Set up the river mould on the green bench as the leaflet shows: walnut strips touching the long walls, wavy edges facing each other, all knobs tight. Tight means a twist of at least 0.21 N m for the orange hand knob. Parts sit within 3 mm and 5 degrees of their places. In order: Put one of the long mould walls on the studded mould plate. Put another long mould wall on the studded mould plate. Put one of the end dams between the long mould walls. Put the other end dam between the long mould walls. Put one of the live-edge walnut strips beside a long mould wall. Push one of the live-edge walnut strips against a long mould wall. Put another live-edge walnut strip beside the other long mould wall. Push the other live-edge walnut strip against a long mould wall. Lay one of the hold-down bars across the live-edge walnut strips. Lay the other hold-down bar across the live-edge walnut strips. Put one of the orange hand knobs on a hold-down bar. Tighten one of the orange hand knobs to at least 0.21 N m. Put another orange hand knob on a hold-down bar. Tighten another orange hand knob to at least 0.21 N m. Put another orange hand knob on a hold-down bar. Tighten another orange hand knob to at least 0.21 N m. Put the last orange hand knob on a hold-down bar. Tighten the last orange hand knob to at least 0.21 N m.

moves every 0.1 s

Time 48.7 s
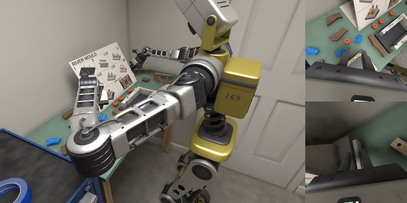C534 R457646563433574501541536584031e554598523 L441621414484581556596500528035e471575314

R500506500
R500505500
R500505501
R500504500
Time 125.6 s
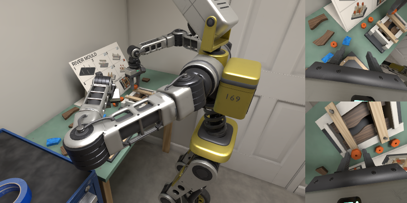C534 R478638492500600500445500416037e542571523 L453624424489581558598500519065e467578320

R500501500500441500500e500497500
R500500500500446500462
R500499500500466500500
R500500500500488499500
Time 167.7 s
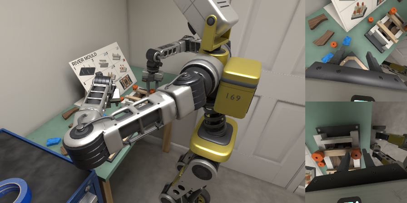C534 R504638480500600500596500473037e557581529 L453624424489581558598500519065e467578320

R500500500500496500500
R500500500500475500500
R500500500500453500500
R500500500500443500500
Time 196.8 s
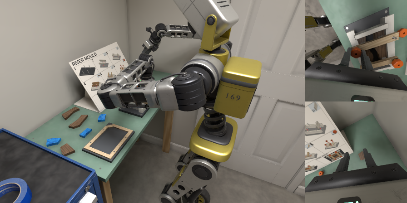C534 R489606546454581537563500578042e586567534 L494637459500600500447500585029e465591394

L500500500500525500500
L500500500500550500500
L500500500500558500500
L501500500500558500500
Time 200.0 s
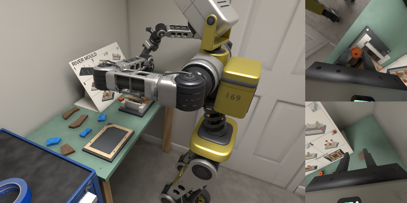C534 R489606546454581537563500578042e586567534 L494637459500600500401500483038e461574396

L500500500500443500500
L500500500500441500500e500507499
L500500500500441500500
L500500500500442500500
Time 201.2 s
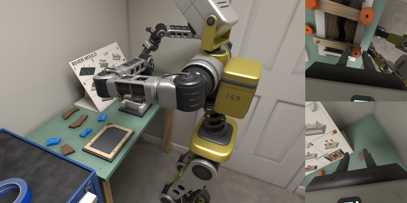C534 R489606546454581537563500578042e586567534 L495637460501600500596499471038e462580395

L500500500500441501500
L500500500500442501500e502510499
L500501500500442500500
L500500500500441500500
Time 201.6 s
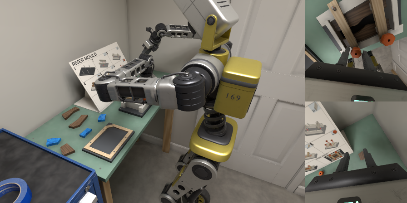C534 R489606546454581537563500578042e586567534 L494637460500600500583500556038e462584395

L500500500500441500500
L500500500500441500500
L500501500500441500500
L500500500500442500500
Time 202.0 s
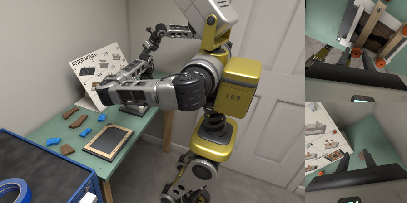C534 R489606546454581537563500578042e586567534 L494637460500600500508500600038e463588395

L500500500500442500500
L500500500500445500462
L500500500500466500500
L501500500500488500500
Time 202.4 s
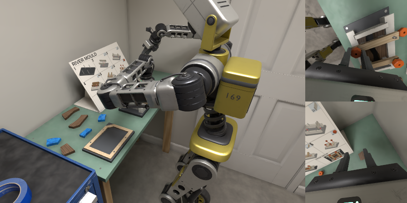C534 R489606546454581537563500578042e586567534 L494637459500600500447500585029e464592394

hold
hold
hold
L500500500500526500500
L500500500500550500500
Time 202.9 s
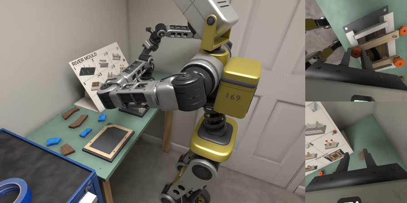C534 R489606546454581537563500578042e586567534 L494637459500600500460500592029e464591394

L501500500500558500500
L501500500500559500500
L501500500500559500500
L501500500500558500500
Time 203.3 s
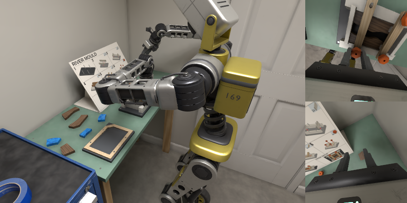C534 R489606546454581537563500578042e586567534 L494637460500600500546500589029e463586395

L500500500500559500500
L500500500500559500500
L500500500500558500500
L500500500500558500500
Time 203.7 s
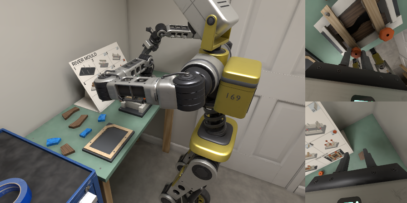C534 R489606546454581537563500578042e586567534 L494638460500600500598500520029e462583395

L500500500500559500500
L500500500500559500500
L500500500500559500500
L500500500500559500500
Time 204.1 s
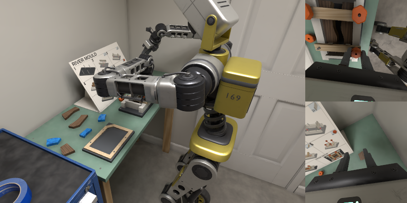C534 R489606546454581537563500578042e586567534 L495638460500600500577500436029e462580395

L500500500500559500500
L500500500500559500500
L500500500500558500500
L500500500500558500500
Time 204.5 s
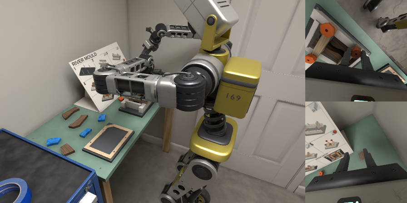C534 R489606546454581537563500578042e586567534 L495638460500600500498500400029e462577396

L500500500500559500500
L500500500500559500500
L500500500500559500500
L500500501500559500500
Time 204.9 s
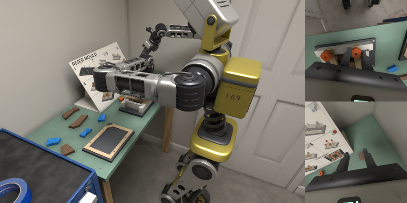C534 R489606546454581537563500578042e586567534 L495638459500600500421500439029e461575396

L500500501500559500500
L500500501500555499500
L500500501500534499500
L500500501500512500510
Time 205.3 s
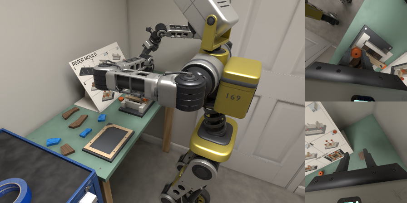C534 R489606546454581537563500578042e586567534 L494638459500600500400500508029e461574396

L500500501500502500509
hold
hold
L500500499500495500500
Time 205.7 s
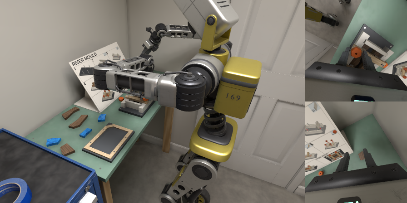C534 R489606546454581537563500578042e586567534 L495638460500600500400500510038e461573397

L500500499500475500500
L500500500500453500500
L500500500500443500500
L500500500501441500500
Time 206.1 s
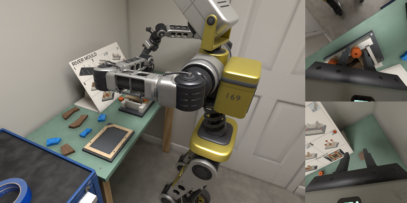C534 R489606546454581537563500578042e586567534 L494638460500600499412500452038e461575396

L500500500501441500500
L500500500500442500500
L500500500500442500500
L500500500500441500500
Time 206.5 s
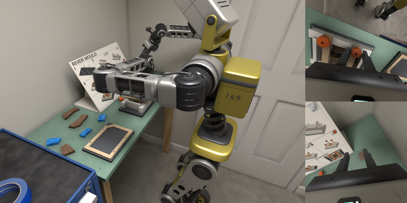C534 R489606546454581537563500578042e586567534 L494638460500600500482500402038e461576396

L500500500500441500500
L500500500500441500500e501510499
L500500500500442500500
L500500500500442500500
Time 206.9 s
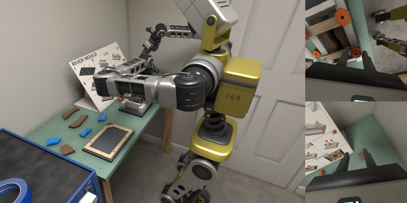C534 R489606546454581537563500578042e586567534 L495638460500600500565500424038e462580395

L500500500500441500500
L500500500500441500500
L500500500500441500500
L500500500500441500500
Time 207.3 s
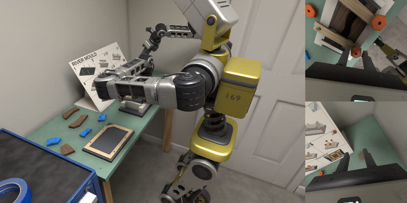C534 R489606546454581537563500578042e586567534 L495638460500600500600500504038e462583395

L500500500500442500500
L500500500500442500500
L500500500500441500500
L500500500500441500500
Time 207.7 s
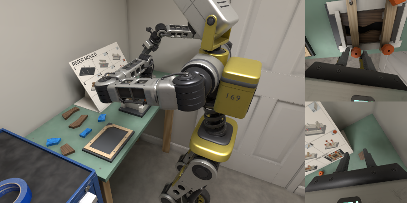C534 R489606546454581537563500578042e586567534 L495637460501600500560499580038e463586395

L500501500499442500500
L500500500499442500500
L500500500500441501500
L500500500500445501462
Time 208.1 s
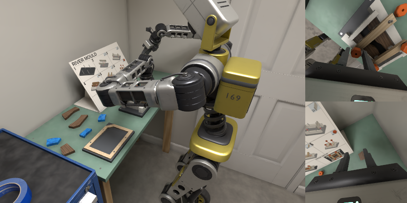C534 R489606546454581537563500578042e586567534 L494638460500600500475500597038e464590394

L500500500500466500500
hold
hold
L500500500500500500500
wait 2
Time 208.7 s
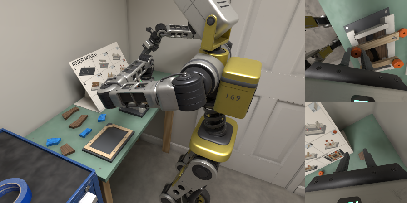C534 R489606546454581537563500578042e586567534 L494638459500600500447500585029e464591394

L500500500500525500500
L500500500500550500500
L500500500500558500500
L500500500500558500500
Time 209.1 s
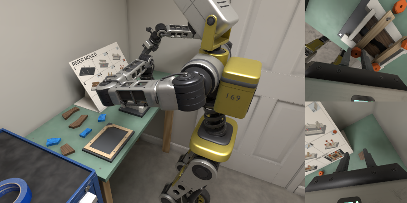C534 R489606546454581537563500578042e586567534 L494638460500600500504500600029e463588395

L500500500500558500500
L500500500499559500500
L500500500499559500500
L500500500500559500500
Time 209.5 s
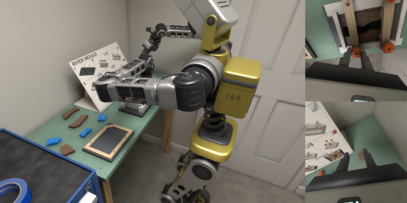C534 R489606546454581537563500578042e586567534 L494638460500600500580500560029e462584395

L500500500500559500500
L500500500500558500500
L500500500500558500500
L500500500500559500500
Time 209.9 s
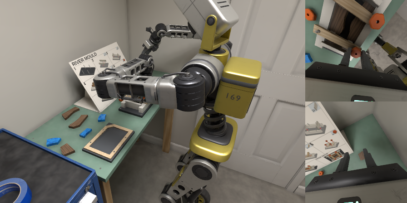C534 R489606546454581537563500578042e586567534 L494638460500600500597500476029e462581395

L500500500500559500500
L500500500500559500500
L500500500500559500500
L500500500500559500500
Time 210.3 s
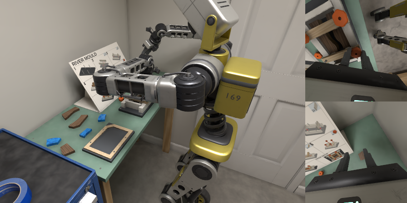C534 R489606546454581537563500578042e586567534 L495638460500600500541500409029e461578396

L500500500500558500500
L500500500500558500500
L500500500500559500500
L500500500500559500500
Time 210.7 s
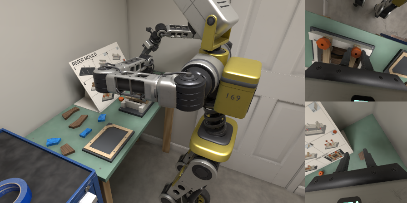C534 R489606546454581537563500578042e586567534 L495638459500600500455500410029e461576396

L500500500500559500500
L500500500500559500500
L500500500500559500500
L500500500500555500500
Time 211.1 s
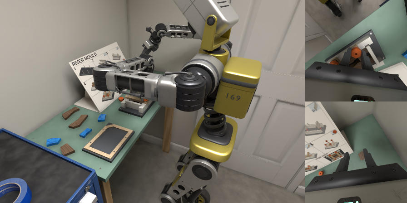C534 R489606546454581537563500578042e586567534 L494638459500600500402500479029e461574396

L500500500500534500500
L500500500500512500510
L500500500500502500509
hold
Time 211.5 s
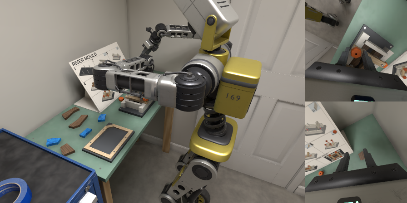C534 R489606546454581537563500578042e586567534 L495638459500600500400500510038e461573396

hold
L500500500500495500500
L500500500500475500500
L500500500500453500500
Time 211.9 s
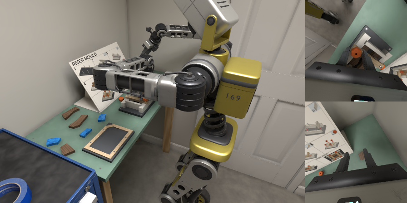C534 R489606546454581537563500578042e586567534 L495638459500600500400500493038e461574396

L500500500500443500500
L500500500500442500500
L500500500500441500500
L500500500500441500500
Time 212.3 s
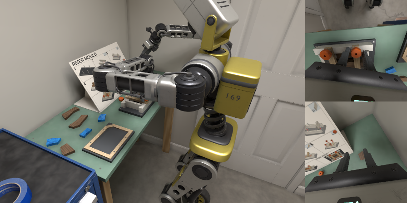C534 R489606546454581537563500578042e586567534 L495638459500600500442500419038e461575396

L500500500500441500500
L500500500500441500500
L500500500500442500500
L500500500500442500500e501510499
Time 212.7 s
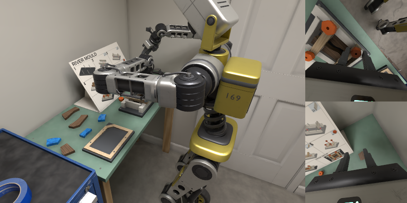C534 R489606546454581537563500578042e586567534 L495638460500600500527500404038e461577396

L500501500500441500500
L500501500500441501500
L500500500500442501500
L500499501500442500500
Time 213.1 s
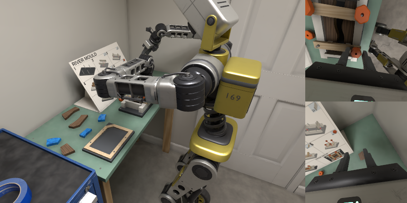C534 R489606546454581537563500578042e586567534 L495638460500600500592500460038e462581395

L500500500500441500500
L500501500500441500500
L500500500500442500500
L500500500500441500500
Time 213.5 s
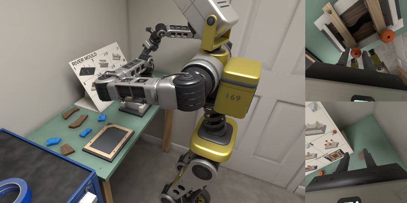C534 R489606546454581537563500578042e586567534 L495638460501600500589500546038e462584395

L500500500500441501500
L500500500500442501500
L500500500500442500500
L500500500500441500500
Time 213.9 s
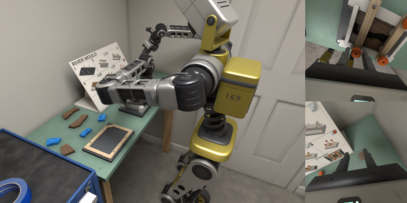C534 R489606546454581537563500578042e586567534 L495638460500600500520500598038e463588395

L500500500500441500500
L501500500500446500462
L500500500500466500500
L500500500500488500500
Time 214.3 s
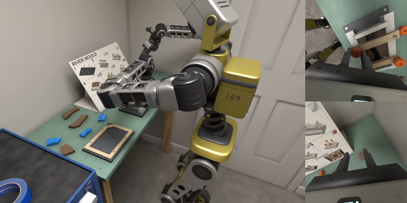C534 R489606546454581537563500578042e586567534 L495638460500600500449500586029e464591394

hold
hold
hold
L500500500500523500500
L500500500500547500500
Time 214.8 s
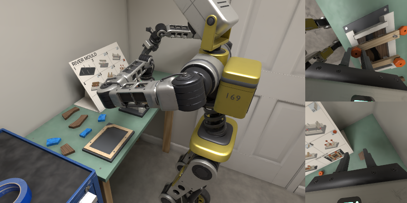C534 R489606546454581537563500578042e586567534 L495638460500600500459500591029e464591395

L500500500500555500500
L500500500500555500500
L500500500500555500500
L500500500500555500500
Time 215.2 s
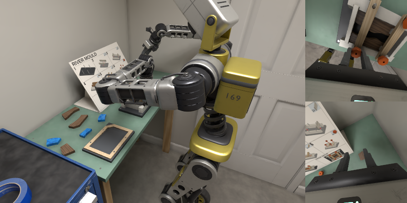C534 R489606546454581537563500578042e586567534 L495638460500600500541500591029e463586395

L500500500500556500500
L500500500500556500500
L500500500500555500500
L500500500500555500500
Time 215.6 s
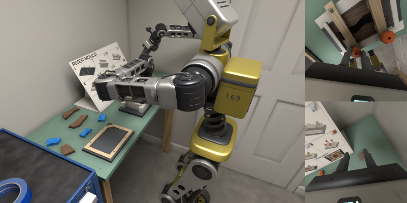C534 R489606546454581537563500578042e586567534 L494638459500600500595500530029e462583395

L500500500500555500500
L500500500500555500500
L500500500500556500500
L500500500500556500500
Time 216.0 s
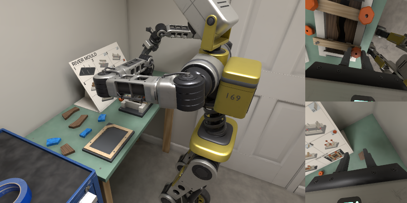C534 R489606546454581537563500578042e586567534 L494638459500600500586500449029e462580395

L500500500500555500500
L500500500500555500500
L500500500500555500500
L500500500500555500500
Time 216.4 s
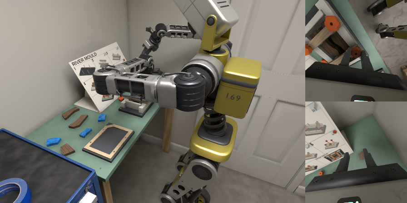C534 R489606546454581537563500578042e586567534 L494638460500600500520500402029e461577396

L500500500500556500500
L500500500500556500500
L500500500500555500500
L500500500500555500500
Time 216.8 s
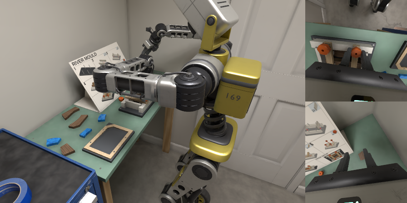C534 R489606546454581537563500578042e586567534 L494638460500600500440500420029e461575396

L500500500500556500500
L500500500500555500500
L500500500500551500500
L500500500500546500500
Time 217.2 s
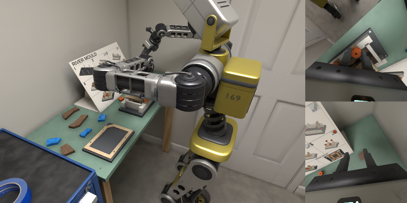C534 R489606546454581537563500578042e586567534 L494638460500600500401500486029e461574396

L500500500500537500500
L500500500500527500500
L500500500500515500500
hold
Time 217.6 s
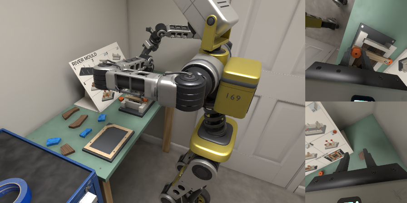C534 R489606546454581537563500578042e586567534 L495638460500600500403500525030e461573396

hold
L500500500500501500510
L500500500500501500508
hold
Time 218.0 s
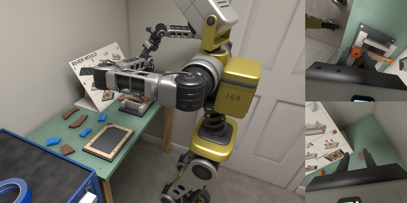C534 R489606546454581537563500578042e586567534 L495638460500600500404500527037e461573396

hold
L500500500500497500500
L500500500500481500500
L500500500500463500500
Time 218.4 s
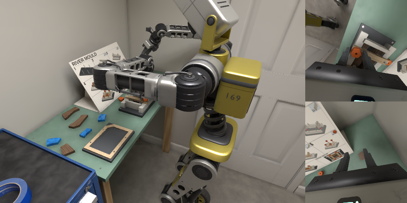C534 R489606546454581537563500578042e586567534 L495638460500600500401500515037e461573396

L500500500500455500500
L500500499500454500500
L500500500500455500500
L500500500500458500462
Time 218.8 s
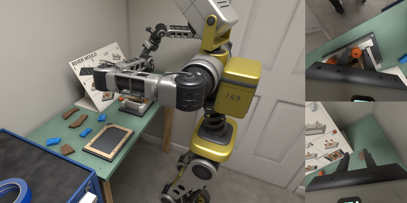C534 R489606546454581537563500578042e586567534 L494638460500600500414500449037e461575396

L500500500500473500500
hold
hold
hold
hold
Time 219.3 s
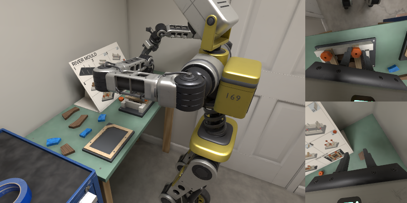C534 R489606546454581537563500578042e586567534 L494638460500600500428500431029e461575396

L500500500500510500500
L500500500500520500500
L500500500500524500500
L500500500500523500500
